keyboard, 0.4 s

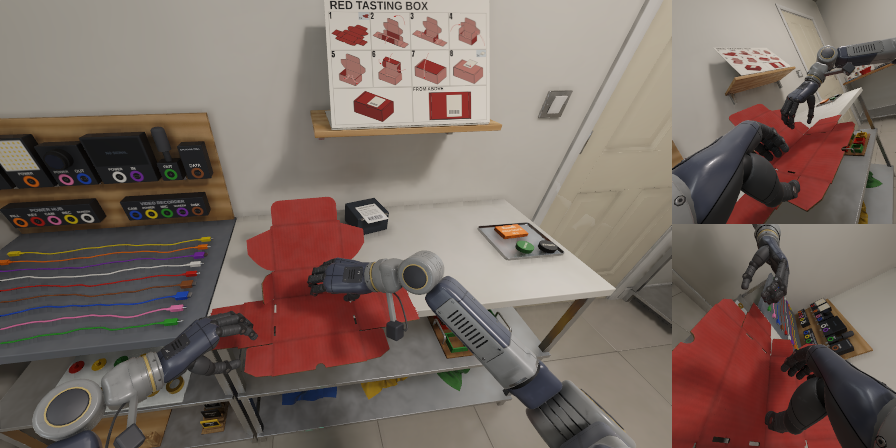R -10 501 416, -25 87 42, -96 -29 4, 63, tips 15 8 125, 21 86 125, 4 86 125, -12 88 121, -28 89 109. L -183 504 284, 56 76 34, -44 62 -65, 43, tips 15 -18 125, 21 -76 125, 4 -76 125, -12 -77 122, -27 -79 109. Base. Head -7 36. Camera 1397, 0 58 81, 100 0 0

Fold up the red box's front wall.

R> d1 f3 w2 k17 q7 l9 x9 thumb 0 4 0 index 0 -3 0 middle 0 -3 0 ring 0 -1 0 L> d45 f9 s20 i7 e1 j4
